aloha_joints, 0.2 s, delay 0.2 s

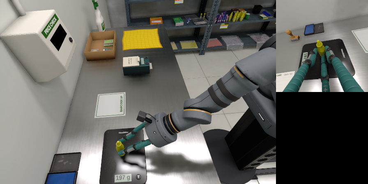R joints -72 69 39 107 5 -21 156, 711 185 65, 80 5 -60, 35 -85 40, 32. Torso joints 744. Base. Camera 638 420 632, 1 -66 -75, -100 6 -6
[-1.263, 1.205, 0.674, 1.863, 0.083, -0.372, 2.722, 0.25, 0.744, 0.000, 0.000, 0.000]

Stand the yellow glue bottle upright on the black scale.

[-1.259, 1.203, 0.677, 1.864, 0.076, -0.374, 2.730, 0.23, 0.744, 0.000, 0.000, 0.000]
